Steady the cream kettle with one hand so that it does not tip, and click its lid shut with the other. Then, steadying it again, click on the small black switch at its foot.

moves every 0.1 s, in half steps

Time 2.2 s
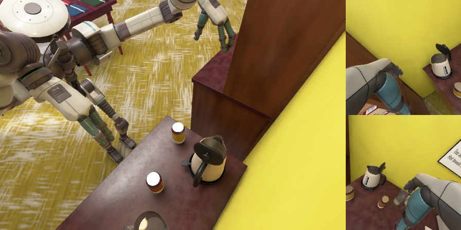C555 R433609319500600500576500435119t521486652i530630654m506630655e318604294 L533607417499600500423499564119t522514652i530370654m506370654e490619523

hold
Lt508495502i500496499m500499500
Lt545468501i502482492m500489498
Lt571431484i504470484m500472494
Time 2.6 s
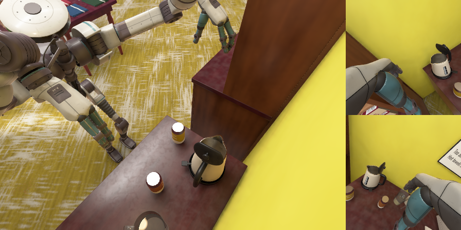C555 R433609319500600500576500435119t521486652i530630654m506630655e318604294 L533607417499600500423499564114t553495655i531359649m506362654e490619523

Lt561402459i506464475m500451479
Lt512396443i506471475m501456475
L500500500t478426456i504480480m501479485
R500500500 Lt476466481i501494494m500490490
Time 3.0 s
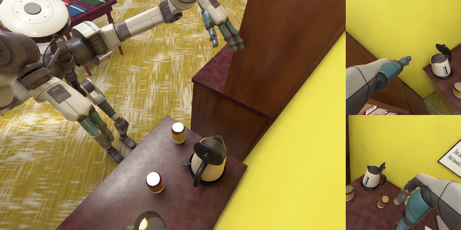C555 R433609319500600500576500435119t521486652i530630654m506630655e318604294 L533607417499600500423499564038t584379596i537327625m506315631e490619523

Lt489492497i499501501m500498498
Lt496509508i491530523m499528519
Lt490526515i489571532m499594522
Lt478542513i492595522m501623477
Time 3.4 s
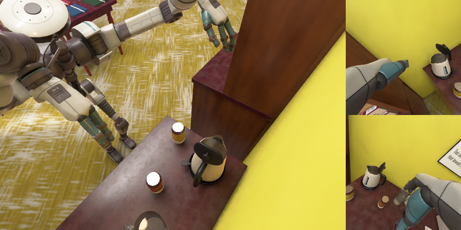C555 R433609319500600500576500435119t521486652i530630654m506630655e318604294 L533607417499600500423499564000t570394608i526379656m505383654e490619523

Lt464551499i497573506m503589445
Lt467542492m502535452
Lt478524492i500511498
Lt488511494m501502492
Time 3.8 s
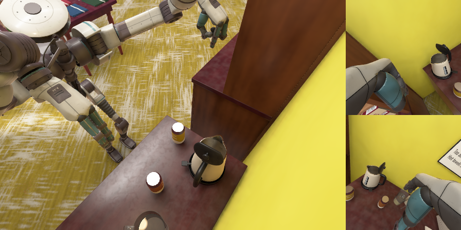C555 R433609319500600500576500435119t521486652i530630654m506630655e318604294 L533607417499600500423499564000t534443604i525431656m508445598e490619523

Lt495503496i500503499m500500494
R508508494504500498500t500503501i500497501m500496500 L495502489499500498500i501505499m500500496
R520518487506502495500t500507501i500493501m500493500 L487504471498500496500t498501498i501505499
R536532475511502490500t500510501i500490501m500490500 L474508446499500494500i501504499
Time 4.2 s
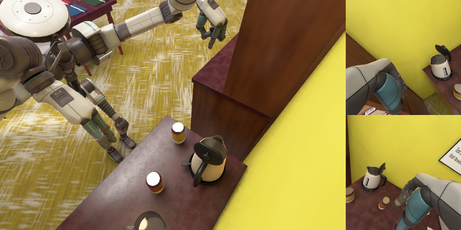C555 R436611318503600503576500435112t521492653i530623655m506625654e318605293 L532607413501600499423501564000t530445600i526438654m508445593e491620522

R551544464514504484500t500510500i500490500m500490500 L466512425498500492500
R563558456518504482500t500510500i500491500m500489500 L460516408497500490500e510494454
R568564454519504481500t500510500i500490500m500489500 L458516400497498490500e510490445
R571566454520504478500t500511500i500490500m500489500 L454516398496498488500e511490434
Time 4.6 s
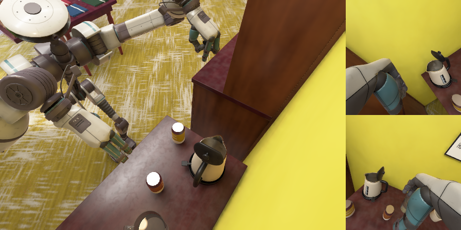C555 R450622310515598515574499433085t522505653i530610655m506610654e320615291 L524610395508600498423507564000t530445600i526439654m508445593e493618512

R571566454520506478500t500511500i500490500m500490500 L455518399496500488500e510494432
R571566454519506477500t500511500i500490500m500490500 L456518397495500489500e508496433
R572570456519506477500t500499500i500501500m500499500 L458518398495500489500e505492427
R571572459520506478500t500509499i500494499m500496499 L460520397495498489500e504494424
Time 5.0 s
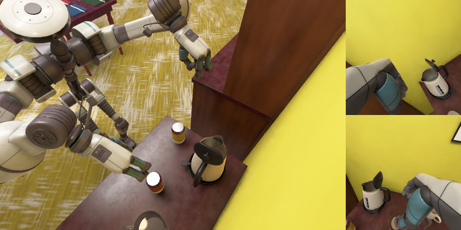C555 R465636302529591528571498430069t521513653i530603655m506602654e322627289 L515614374516599495424515563000t530445600i526439654m508445593e495616497

R571572459520506478500t500499500i500498500m500498500 L460522397495498487500e502496420
R571572459521506476500t500503500i500495500m500495500 L462524396495500487500e498494418
R570574462521506476500t500503500i500497500m500499500 L462524396495500487500
R569578464520506478500t501519498i500489498m500495499 L467528396495500489500
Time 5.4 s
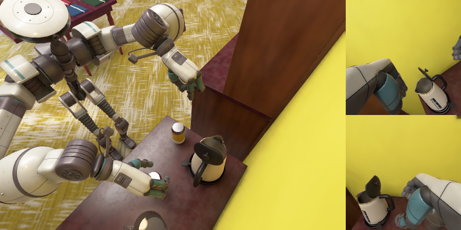C555 R480650294543581539569499427058t522519653i530596655m506598654e326639288 L508619352524597493425523562000t530445600i526439654m508445593e495615480

R568576467519506477500t500501500i500499500m500499500e524558503 L470526394495500489500
R568582470519506477500t500501500i500499500m500499500 L477534395496500488500
R565584473520506478500t499493501i500504501m500500501 L482536395495498487500e484504416
R560582480520504478500 L491538404495500489500e485510427
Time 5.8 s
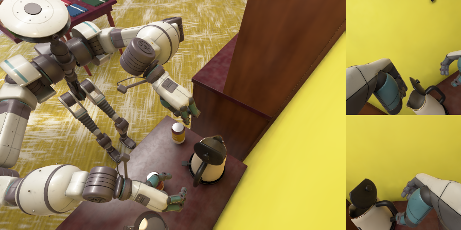C555 R494666288555568548566500425053t521522653i530595655m506596654e332652289 L504625330532594491427531561000t530445600i526439654m508445593e492616462

R550578488517504480500 L503538418495500489500e487514439
R537566497514504484500 L514536439495500491500e491516455
R524548503510504488500 L517530460496500493500
R512528505505504493500 L515516481
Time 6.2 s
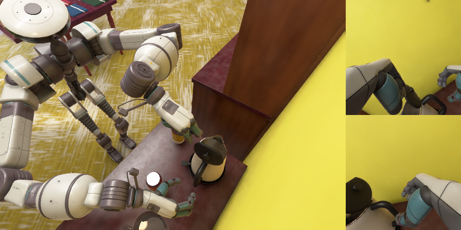C555 R501678288562557553565500424055t521520653i530596655m506596655e336662292 L506632318537592489428535560000t530445600i526439654m508445593e490619451

R505512504503502496500 L508506494
hold
hold
R501502502t500502500i500499500m500499500
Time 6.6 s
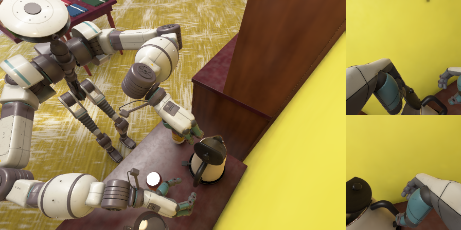C555 R501678288563556553564500423055t521520653i530595655m506596655e336664292 L507632318537592488429536560000t530445600i526439654m508445593e490620451

R512514510t500505500i500496500m500496500 L505504497
R524528521t500506500i500495500m500495500 L508508494
R534542532500502500500t500505500i500494500m500495500 L513514491
R540544534t500504500i500494500m500495500 L517520489
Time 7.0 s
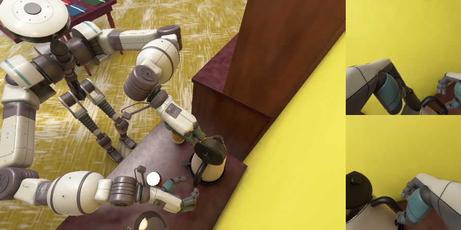C555 R506684293564556553564500423043t521527653i530589655m506590655e340666293 L509634316537592488429536560000t530445600i526439654m508445593e490621450

R538538530t500504500i500494500m500495500 L519524488
R531528525t500504500i500494500m500495500 L516526487
R520520517t500504500i500494500m500495500 L514528488
R513514511t500505500i500494500m500495500 L512530492
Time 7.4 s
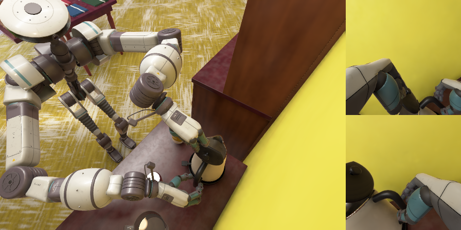C555 R512690297564556553564500423031t521531653i530582655m506584655e345670295 L512640314537592488429536560000t530445600i526439654m508445593e490624448

R507506505t500505500i500494500m500495500 L508530494e502512499
Rt500505500i500494500m500495500 L505526497e503508505
R500500500t500505500i500499500m500495500 L504520498e502506504
R498500501t500505500m500495500 L500514500500502500500
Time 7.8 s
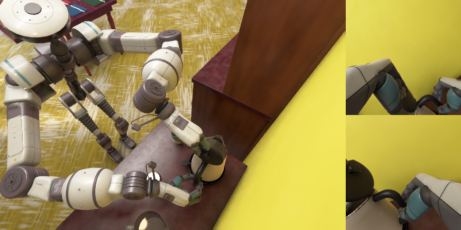C555 R513691298564556553564500423021t522537654i530578655m506578655e346670296 L513645313537592488429536560000t530445600i526439654m508445593e490626449

Rt500500499m500494500 L500506500
Rt500504499i500494499m500499499
Rt501510497i500491498m500497498
Rt501514497i500491498m500497498
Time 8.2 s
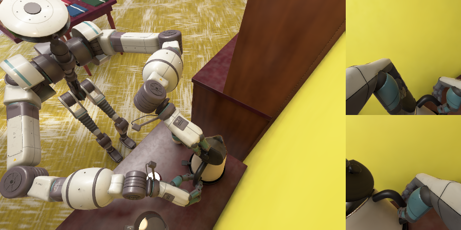C555 R513691298564556552564500423019t522537653i530576655m506576655e346670296 L513645313537592488429536561000t530445600i526439654m508445593e490626449

Rt501514496 L501500502
Ri500491497m500496498 L506500512500502500500
L515502524498504501500
Rt501514496 L526506538496502502500
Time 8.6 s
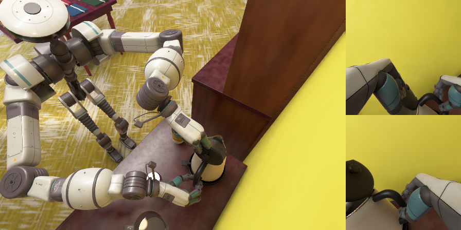C555 R513691298564556553564500423018t522538653i530575655m506576654e346670296 L515645316536592487430536562000t530445600i526439654m508445593e491627452

L530510545495500503500
L534516548496500505500e517514554
Ri499490497 L530520545496500505500e515512555
Rt501515496 L529528543494500505500
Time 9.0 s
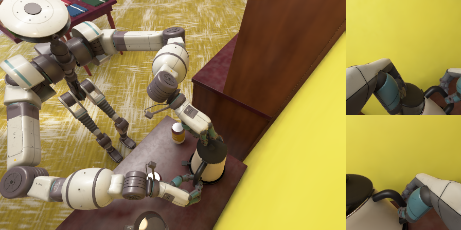C555 R513691298564556552564500423018t521538653i530576655m506576654e346670296 L521649326534593483429537560000t530445600i526439654m508445593e495630463

L527534540493500504500
L527542535494500505500
L522544529494500505500
L516544523494500505500
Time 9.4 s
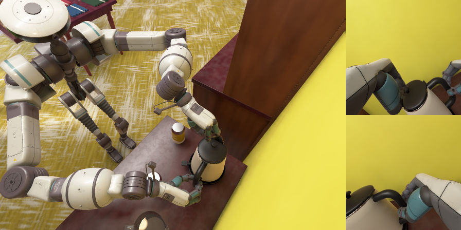C555 R512691298564556552564500423018t521538653i530576655m506576654e346670296 L526658332531593479428537558000t530445600i526439654m508445593e497637473

L511540517495500503500e504522529
L509536513496500502500e503516523
L505532509e502512517
L501528506
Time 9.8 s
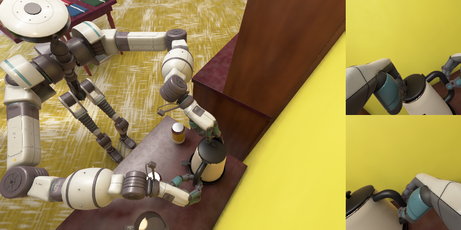C555 R512691298564556553564500423018t521538653i530576655m506576654e346670296 L527665335529593477427537558000t530445600i526439654m508445593e498641477

L497520504
L496520502
L497522504i500502499
L501518502
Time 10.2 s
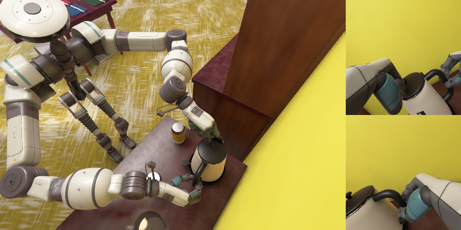C555 R512690298564556552564500423018t521538653i529576655m506576654e346670296 L526666335530592476428538557000t530445600i525436655m508445593e498643478

L503518501
Li501509497
Li501511497
L504514500
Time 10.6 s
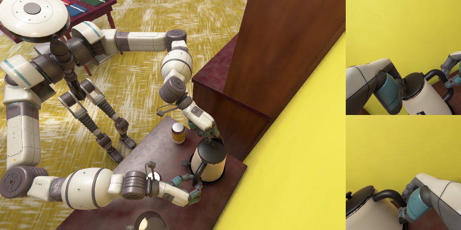C555 R512691298564556552564500423018t521538653i529576655m506576654e346670296 L527666335530592476428539557000t529445600i525438654m508445593e498643479

L503494501i501507498
L496472500i501506498
L470460498499498498500i500503499
L438466498496496493500i500499500e498482488
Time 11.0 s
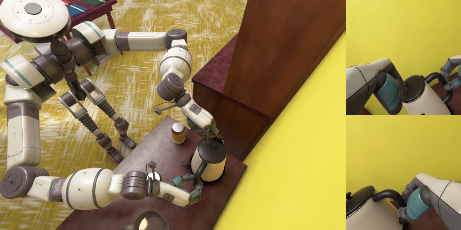C555 R513691298564556553564500423018t521538653i530576655m506576654e346670296 L523661335531592476427539557000t529446600i526442653m508445593e498641478

L407490494495496489500e498492483
L395510489494494488500i500499500e497504472
L400544484495494489500i500498501e496524462
L414570481495494489500e494538458
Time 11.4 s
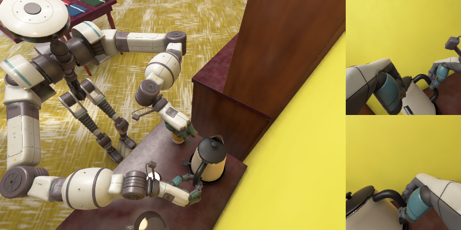C555 R513691298564556553564500423018t521538653i530576655m506576654e346670296 L504665333539588473429547552000t529446600i526440654m508445593e497642473

L441598486494494488500i500499500e493554465
L464608487494494488500e493560472
L486618491495494491500e493562481
L501616493496496493500e492562488
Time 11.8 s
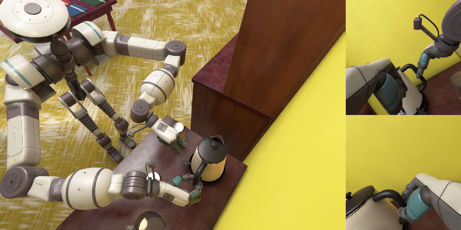C555 R513691298564556552564500423018t521538653i530576655m506576654e346670296 L497687330547584471431555547000t529446600i526441653m508446593e496654467

L511608495e492556497
L514596497e493550504
L515576499e495538503
L509564500e495532503
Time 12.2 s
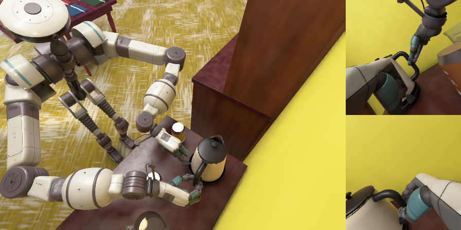C555 R513691298564556552564500423018t521538653i530576655m506576654e346670296 L500706330548583471431556546000t529446600i526441653m508446593e494664467

L506546499e496522502
L502534499e496516502
Rt503514497 L501528502e498514501
L500522500e497512499
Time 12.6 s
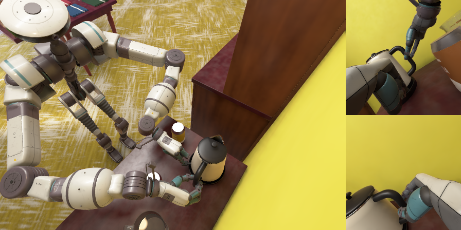C555 R513691298564556553564500423018t521538653i530576655m506576654e346670296 L501713330548583471431556546000t529446600i526441653m508446593e493668467

L500520500e497510499
L500518500i499498501e497508499
L500516500
L500506500i500499500
